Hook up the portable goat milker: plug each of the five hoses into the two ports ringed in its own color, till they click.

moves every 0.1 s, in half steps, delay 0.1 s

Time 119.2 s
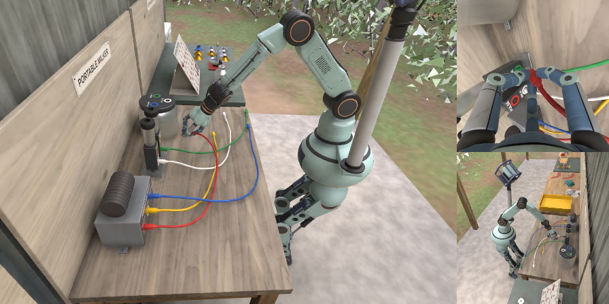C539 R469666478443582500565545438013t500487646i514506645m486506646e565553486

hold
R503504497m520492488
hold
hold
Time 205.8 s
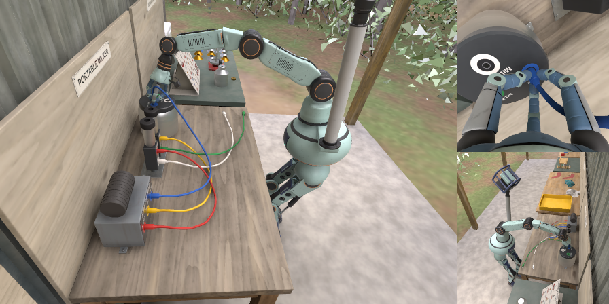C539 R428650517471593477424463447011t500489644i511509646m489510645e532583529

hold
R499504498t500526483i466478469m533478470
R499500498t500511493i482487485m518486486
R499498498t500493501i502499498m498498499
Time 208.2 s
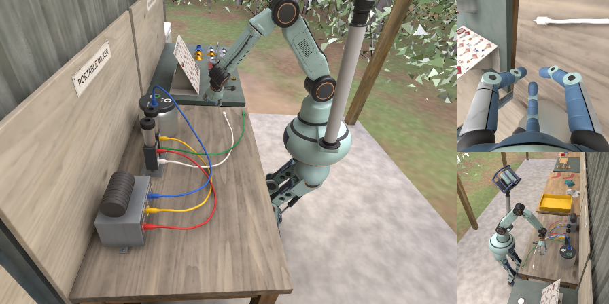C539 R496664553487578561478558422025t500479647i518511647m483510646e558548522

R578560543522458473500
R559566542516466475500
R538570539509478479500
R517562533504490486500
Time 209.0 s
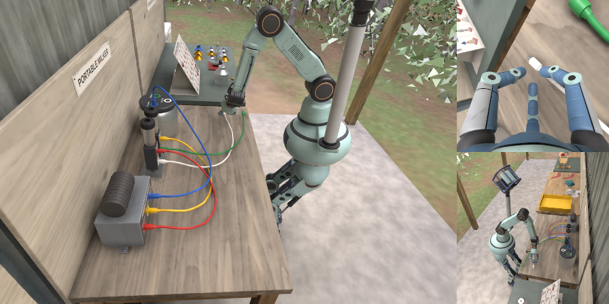C539 R512686567484571568516570431027t500479647i518511647m481511646e547558526

hold
hold
hold
R500514516499498498500
R501528533499496498500
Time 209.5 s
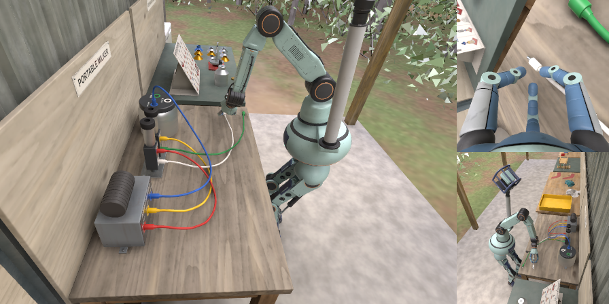C539 R512686567484571568516570431027t500479647i518511647m481511646e547559526

R498532532500496500500
R496528524
R497522513
R498516507
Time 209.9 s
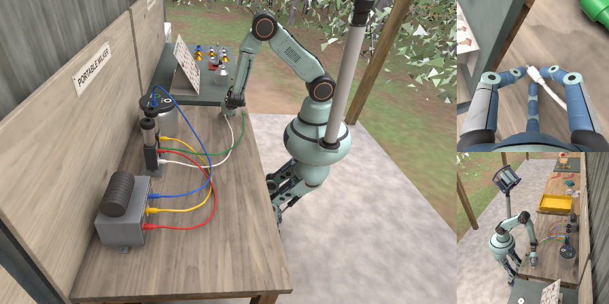C539 R511693573483571568518570431027t500479647i518511647m481511646e543564531

hold
R500504500
Rm499502501
Ri501503501
R500504500t500505500i496500501m503500502
R500510500m503500501
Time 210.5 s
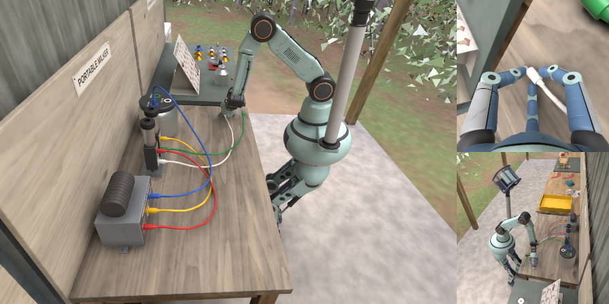C539 R511694574482571568518570431025t500479647i518509646m482509646e542565531

R500516500t500505500i495500501m504500501
Rt500503500i499503501m501503501
R499508502t500505498i495502499m505502499
R499498504t500508496i493502497m507502497
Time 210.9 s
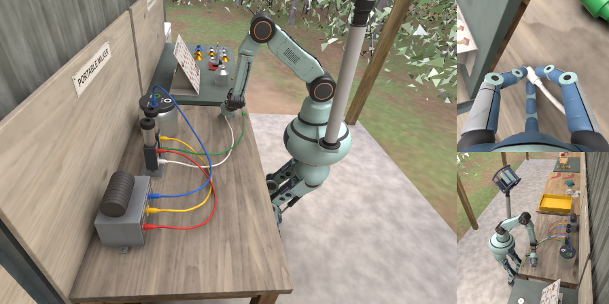C539 R511695573482571568518571431018t500481648i515504646m484504646e541566531

R499486504
R501472502i492499496m507499497
R499462498t500502499i490495495m509496496
R499474498t500502499i489494494m510495495
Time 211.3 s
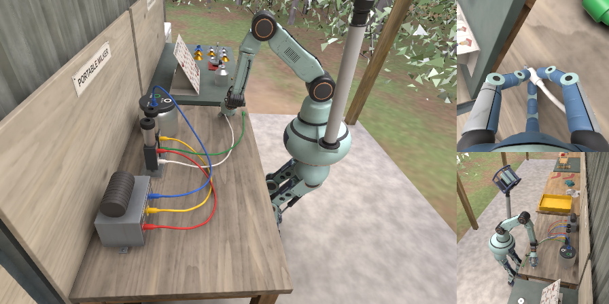C539 R511692574483571568518570431015t500487645i515507646m485507646e544563531

Rt500503499i488494494m511495495
Rt500504498i487495493m512495494
Rt500505498i486495493m513495494
R500498500i485495493m514495494
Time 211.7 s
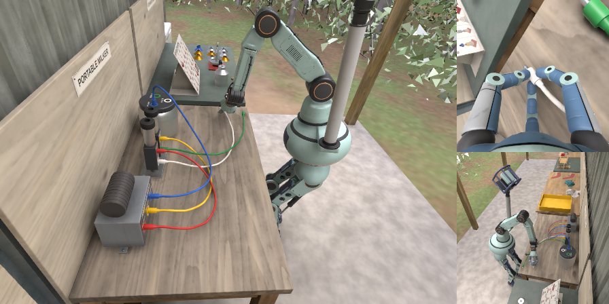C539 R511688574483571568518570431014t500487645i514506646m486506645e546561531

Rt500506498m514495493
R498484499t500507497i483494491m517494491
R495460497501502502500t500508496i482493490m518493490
R483440490500508506500i480492489m519492489
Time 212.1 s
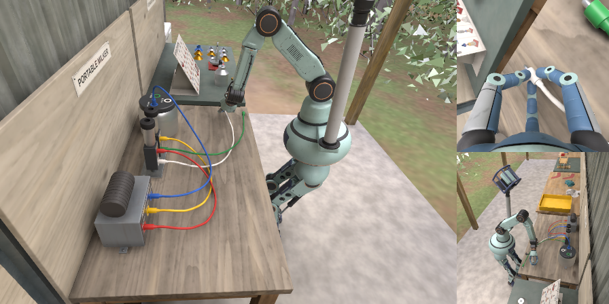C539 R510686574482571568518570431013t500488645i514506646m486506646e547559531

R466428481499518511500t500508496i480492488
R451426472497526511500
R443428468491530511500
R441432469485532513500t500507497i479493488m520493489
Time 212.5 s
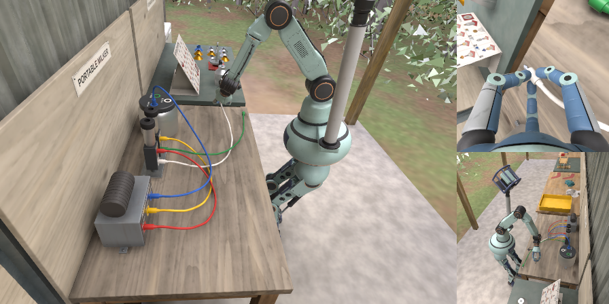C539 R503670569487571569502570428012t500488644i514506646m486506645e554552528

R441436469478534512500
R442438470474534511500
R442440470468530511500
R444442470464528512500
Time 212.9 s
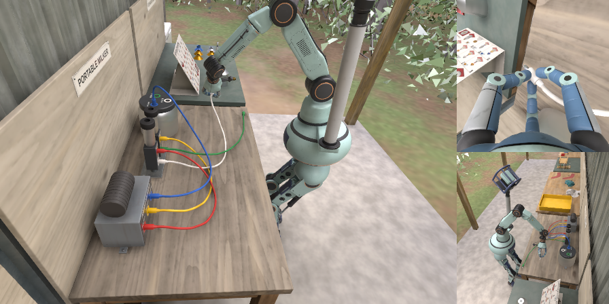C539 R491657561497582558478556420012t500488644i514506646m486506646e558548527

R444444472462526513500
R444448472460520511500
R444450472456516512500
R444452472454514513500t500506497i478494487m520493488
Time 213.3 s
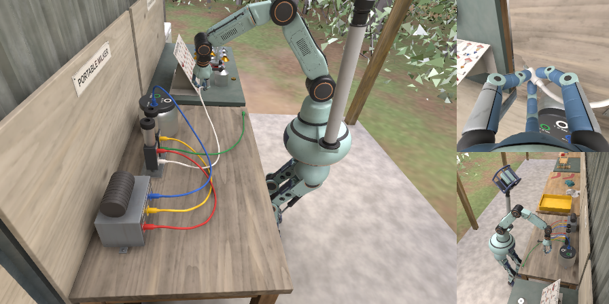C539 R479645554497595532460528413012t500488644i514506646m486506646e558548530

R444454472454510515500
R444458470454506515500
R444462470452502515500
R440468469453500517500
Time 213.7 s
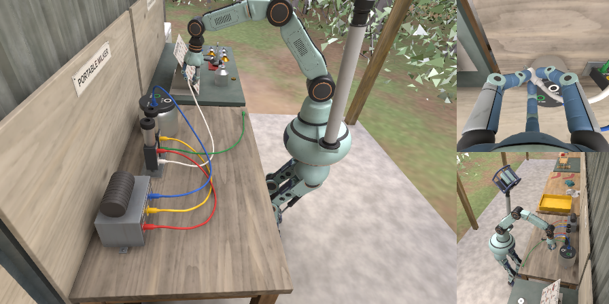C539 R466635546489599499453493412012t500488644i514506646m486506645e557550534

R438474470453498517500i478495488m521493488
R437486468451496518500
R437498466453494519500
R439514467457494518500
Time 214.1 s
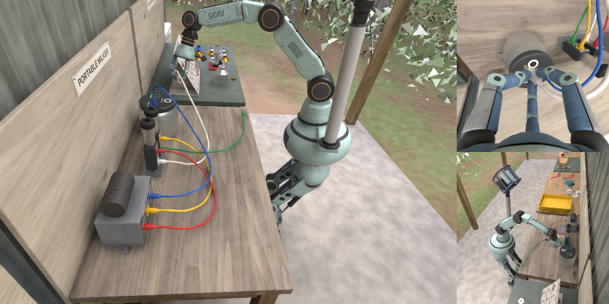C539 R452629538477591464459458419012t500488644i514506646m487506645e551557540

R441534469463492515500t500505498i478496488m520493488
R456548477474494509500
R480552489486498502500i477496487
R497538497494500500500
